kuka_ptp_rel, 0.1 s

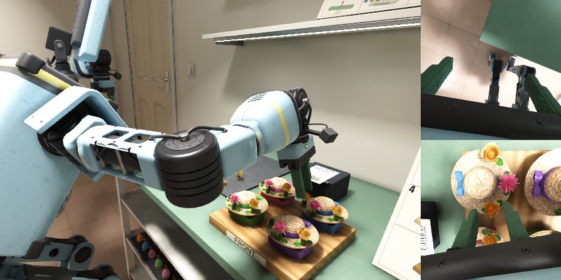R joints -21 93 68 92 76 -100 88, 444 -645 107, 4 -27 -96, -100 -7 -2, 38. L joints 145 53 -73 129 -61 106 -98, 366 214 205, 0 0 -100, 0 -100 0, 110. Torso joints 257. Base. Camera -104 -849 407, 69 65 -31, 68 -73 0

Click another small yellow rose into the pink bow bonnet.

R: PTP_REL {A1 0.74, A2 1.05, A3 -0.02, A4 2.73, A5 1.08, A6 -1.53, A7 3.21}
